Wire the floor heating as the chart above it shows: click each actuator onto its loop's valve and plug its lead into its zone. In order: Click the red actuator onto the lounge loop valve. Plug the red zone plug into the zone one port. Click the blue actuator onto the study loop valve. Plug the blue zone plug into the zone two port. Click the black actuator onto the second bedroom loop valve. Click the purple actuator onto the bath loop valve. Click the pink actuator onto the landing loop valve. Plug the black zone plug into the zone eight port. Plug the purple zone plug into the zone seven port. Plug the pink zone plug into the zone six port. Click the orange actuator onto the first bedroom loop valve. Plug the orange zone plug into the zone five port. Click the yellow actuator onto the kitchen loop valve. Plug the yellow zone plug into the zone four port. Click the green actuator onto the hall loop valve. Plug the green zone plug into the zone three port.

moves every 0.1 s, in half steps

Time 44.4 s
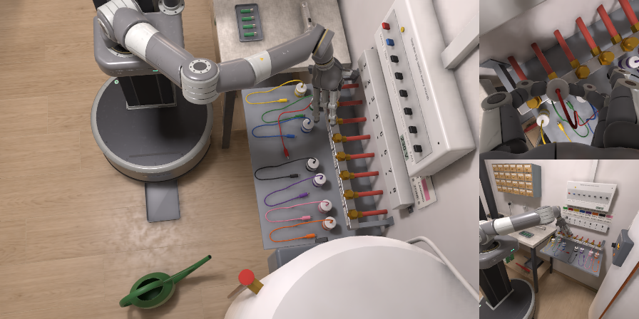C571 R609862426539589477456496410032t500468658i530598676m500524659r470598676e495785398

R497532500
R497544500
R497554500
R502550499
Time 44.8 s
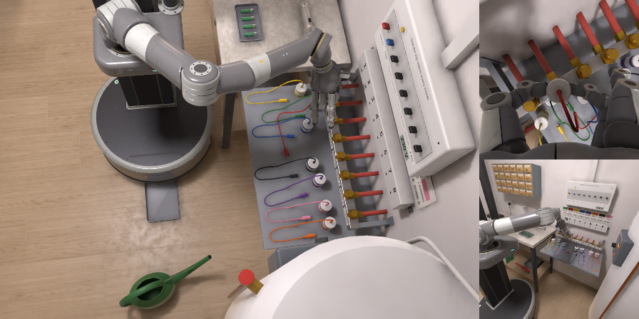C571 R609866425540589477456496410033t500470655i530598676m500526659r470598676e495787397

Rt500519494i500501499r500501499
hold
hold
R500522503i500498501r500498501
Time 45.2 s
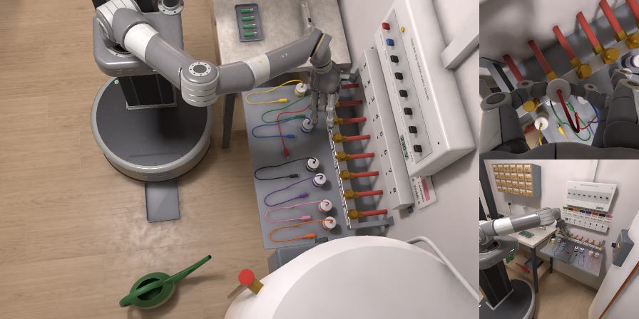C571 R609866425540589477456497410033t500470655i530599675m500526659r470599675e495787397

R500512503
R501502504
R501494504
R502494503
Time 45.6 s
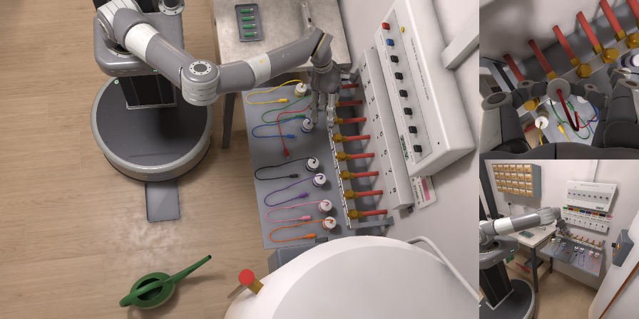C571 R609865425539589477456497410032t500470657i530596676m500526660r470596676e495786397

R502494503499498498500
hold
hold
R502500503t500510496m500480491
R502502503t500500499m500499500
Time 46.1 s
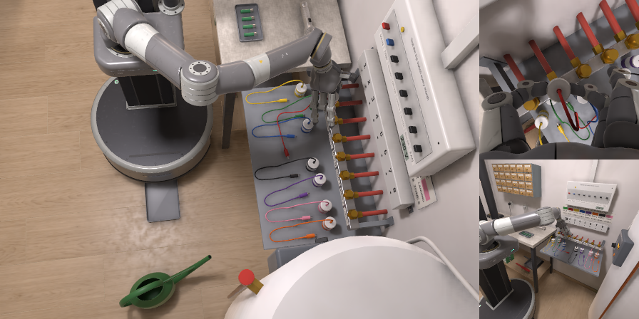C571 R609865425540589477456497410033t500470657i530596676m500526661r470596676e495786397

Rt500498500m500501500
Rt500497500m500501500
Rt500496500m500502499
R501502502t500494502i500508496m500507500r500508496
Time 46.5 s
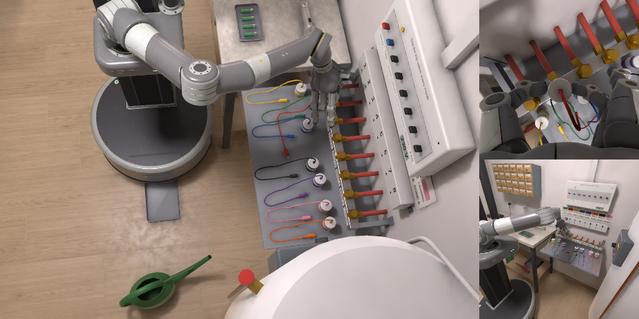C571 R609865426540589477456497410040t500467657i530597676m500530661r470597676e495786397

Rt500493505i500516491m500510504r500516491
Ri500521487m500509504r500521487
Rt500497503i500518487m500503502r500518487
Ri500510492m500499500r500510492
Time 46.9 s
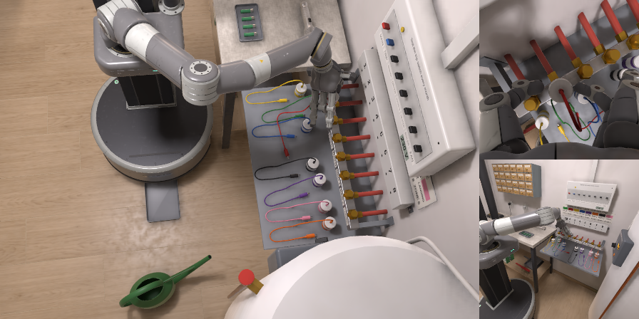C571 R609865426540589477456497410055t500461662i530618663m500538664r470618663e495786397

Ri500505496r500505496
Ri500505496r500505496
R497496500t500504496i500506494m500495496r500506494
R491482505t500512496m500487496e495494497
R479466509i500503497r500503497e486480496
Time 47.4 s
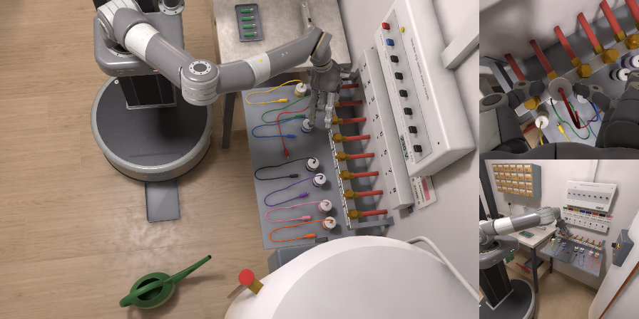C571 R608864426540589477456496410045t500465659i530623658m500532661r470623658e494786397

R457460511502494506500m500494499e472472487
R437466507506486513500m500501499e459476477
R424496491508480519500t500503500m500499500e453492466
R419532475507476525500t500505499i500498502m500494498r500498502e454518458
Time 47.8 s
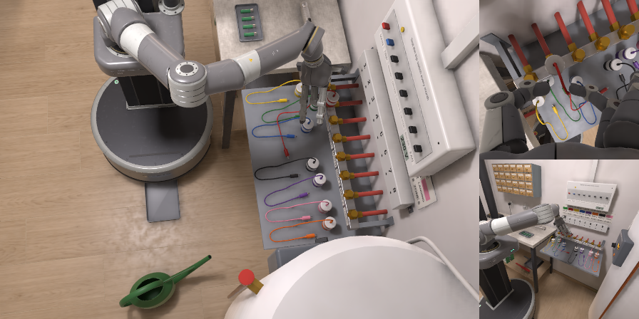C571 R595858427534593483465496406032t500473658i530625657m500528660r470625657e486781392

R423552464507474525500t500501500i500500501m500497500r500500501e458534457
R428562457506476523500t500503498i500498502m500493497r500498502e461540460
R433560454503480520500t500509496i500494505m500485493r500494505e466538466
R438558454502482519500t500500499i500499500m500497500r500499500e466534470
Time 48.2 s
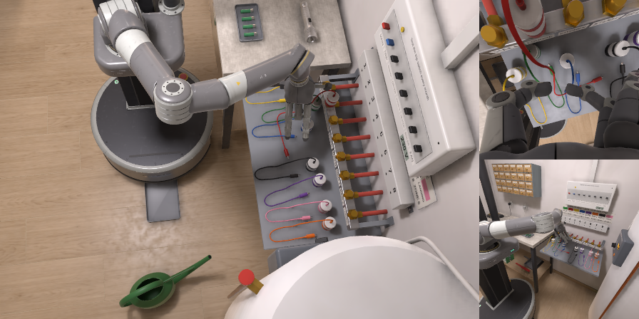C571 R579870418521597492483495402018t500477656i530621661m500518657r470621661e476789383

R441554455502486516500t500497502i500505496m500505503r500505496e466532473
R444550458501490512500i500505496r500505496e466528476
R446546461500492510500i500505496r500505496e465524479
R450542463499492508500i500504496m500502501r500504496e464522480
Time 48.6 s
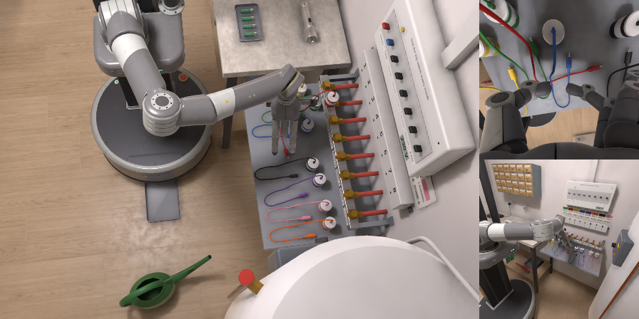C571 R566882409512599494493495400025t500475658i530622660m500522659r470622660e468795377

R457534468499494506500i500503497r500503497e470516485
R466526476501496504500i500503497r500503497e476514489
R483514488i500504496r500504496e488508494
R495504497e496502498
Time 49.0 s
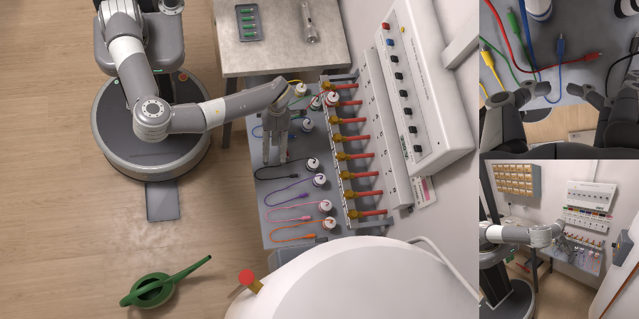C571 R559888404509599495497495400026t500474658i530622660m500523660r470622660e462798374

Re500500500
Ri500503497r500503497
R502502499
R503516498
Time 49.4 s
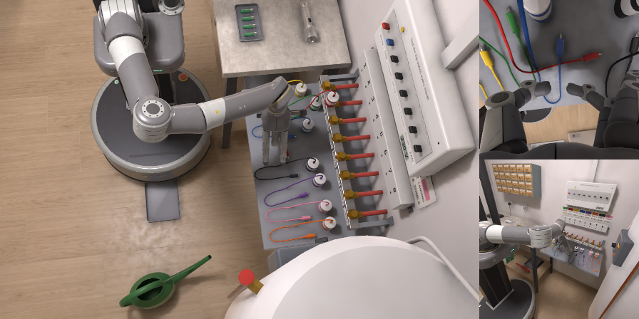C571 R559888403509599495497495400026t500474658i530621660m500523660r470621660e462799374

R502532496
R502538496i500503497r500503497
R503534498e503526498
R503530498e507526499
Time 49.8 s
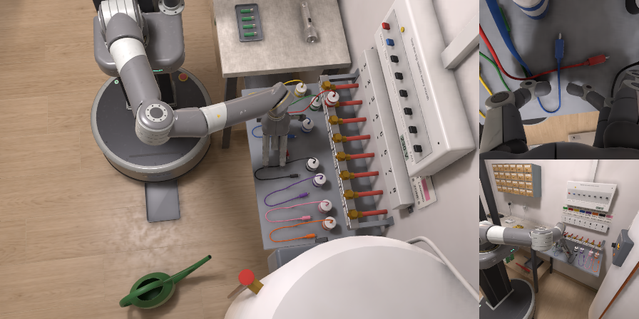C571 R560896403509600495497495400026t500474658i530620661m500523660r470620661e463803374

R502526499i500503497r500503497e504522499
R500514500
hold
R499504498i500503497r500504496
hold
Rt500504501i500506495m500496500r500506495
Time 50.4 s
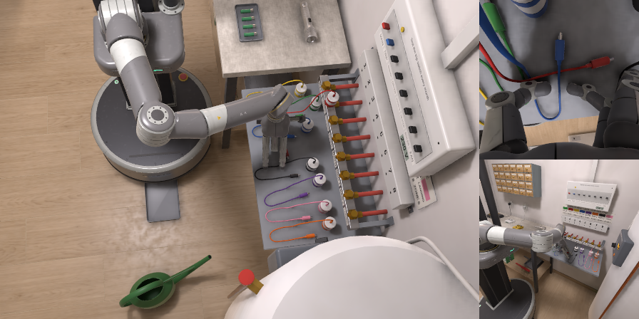C571 R560899402509599495497495400026t500474657i530618663m500523660r470620661e464806374

Rm500495500r500505496
Rt500504500m500495500
Rt500503500m500495500
Rt500503500m500495500
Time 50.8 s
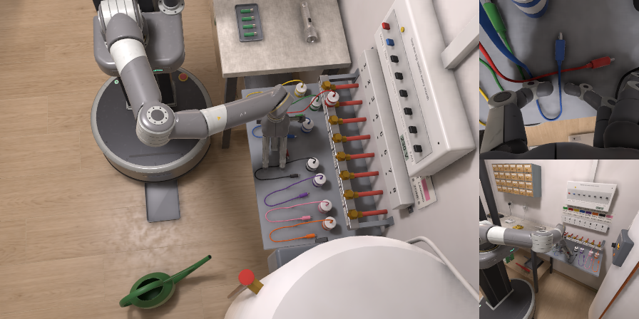C571 R560899403509599495497495400016t500478657i530624658m500518660r470625657e464806374

Rm500495500
R499502498t500503501m500495500
Rt500504501m500495500
Rm500495500
